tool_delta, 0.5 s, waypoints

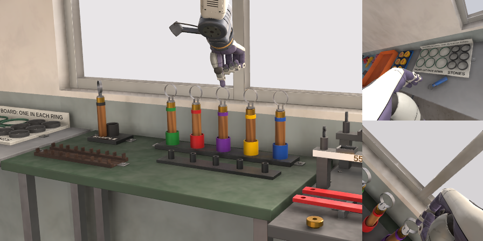R 102 226 1458, 6 98 20, 28 -21 94, 0, tips 21 44 80, 17 47 124, 6 44 74, -10 40 66, -22 38 60. L -619 73 1461, 0 100 0, 23 0 -97, 96, tips 15 12 123, 21 -106 124, 4 -106 125, -13 -107 122, -28 -104 102. Base. Camera 1220, -1 22 98, 100 3 0

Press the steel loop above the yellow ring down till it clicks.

R446489473500503480500t500501501i500502500m500500500r501500500l500500500 L501500500 B500500500
